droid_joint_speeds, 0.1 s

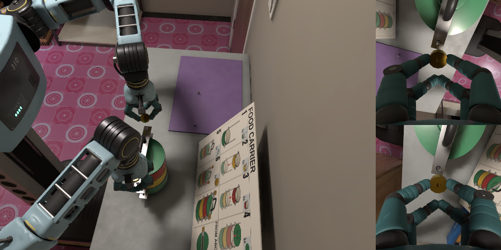R joints 90 48 -78 106 -87 102 -138, 458 -188 226, 0 0 -100, 96 27 0, 19, tips 19 -18 130, 19 18 130, -19 5 126, -19 -5 126. L joints 104 23 -93 97 -77 90 -91, 442 34 226, 0 0 -100, -96 -27 0, 20, tips 19 17 130, 19 -18 130, -19 -5 126, -19 5 126. Torso joints 690. Base. Camera 617 -453 916, -5 55 -83, 100 9 0

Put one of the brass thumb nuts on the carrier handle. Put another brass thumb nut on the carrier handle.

[0.00, -0.03, 0.00, -0.03, 0.00, 0.00, -0.09, 0.96, 0.000, 0.000, 0.000, 0.000, 0.000, 0.000, 0.000, 0.000, 0.000, 0.000, 0.000, 0.000, 0.01, -0.02, -0.01, -0.02, 0.01, 0.00, 0.13, 0.96, 0.000, 0.000, 0.000, 0.000, 0.000, 0.000, 0.000, 0.000, 0.000, 0.000, 0.000, 0.000, 0.000, 0.000, 0.000, 0.00]
